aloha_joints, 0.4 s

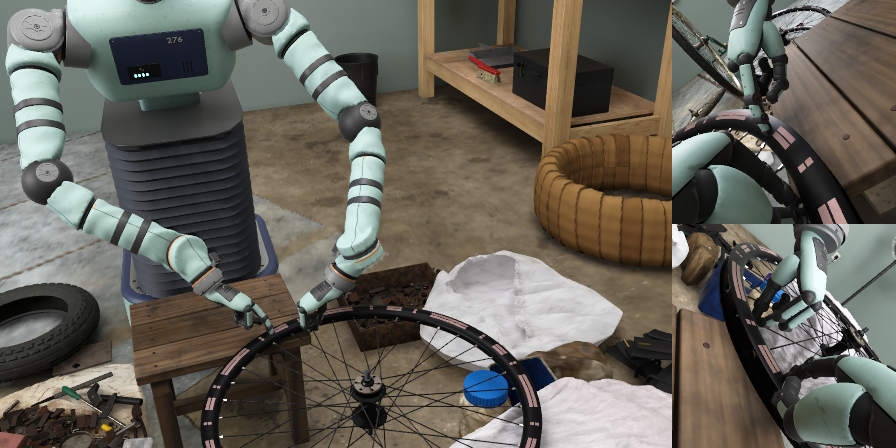R joints 74 19 -87 66 12 -31 72, 534 77 318, 7 8 -99, 66 74 11, 0, tips 28 65 79, 24 92 102, 5 34 54. L joints 58 43 -52 57 121 -55 -63, 551 211 311, -15 -5 -99, -28 96 0, 0, tips 13 -35 104, 14 -45 106, 5 -37 59. Torso joints 6. Camera 1664 36 1116, -87 19 -45, 24 97 -6
[1.009, 0.759, -0.916, 0.987, 2.113, -0.952, -1.104, 0.00, 0.013, -0.035, 0.104, 0.014, -0.045, 0.106, 0.005, -0.037, 0.059, 1.290, 0.332, -1.522, 1.152, 0.216, -0.546, 1.262, 0.00, 0.028, 0.065, 0.079, 0.024, 0.092, 0.102, 0.005, 0.034, 0.054, 0.006]

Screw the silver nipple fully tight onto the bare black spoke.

[1.142, 0.797, -1.160, 1.116, 1.794, -0.882, -0.697, 0.00, 0.013, -0.040, 0.102, 0.015, -0.038, 0.104, 0.005, -0.037, 0.057, 1.301, 0.324, -1.539, 1.137, 0.247, -0.552, 1.254, 0.00, 0.028, 0.066, 0.079, 0.024, 0.087, 0.104, 0.005, 0.034, 0.055, 0.006]
